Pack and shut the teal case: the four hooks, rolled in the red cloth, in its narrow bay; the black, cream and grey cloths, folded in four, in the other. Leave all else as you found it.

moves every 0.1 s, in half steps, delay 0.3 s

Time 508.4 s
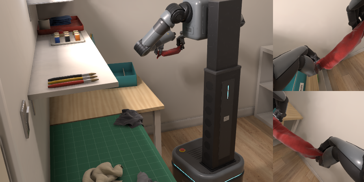C522 R579662855499600501449498586000t516545621i525559625m506556624r487553621e684612834 L535665832500600500541500409000t517455621i524442625m506443624r487449621e503627729

B501500506
B501500505
B501500505
B500500504
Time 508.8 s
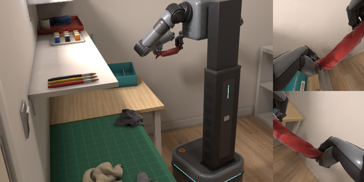C522 R576662855499600501447498585000t516545621i525559625m506556624r487553621e681612836 L533665831500600500543500410000t517455621i524442625m506443624r487449621e503627727

B500500504
B500500503
B501500503
hold
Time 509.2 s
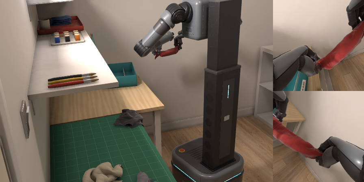C522 R574662854499600501446498584000t516545621i525559625m506556624r487553621e680612837 L532665830500600500545500410000t517455621i524442625m506443624r487449621e503627726

B500500502
hold
hold
B501500502
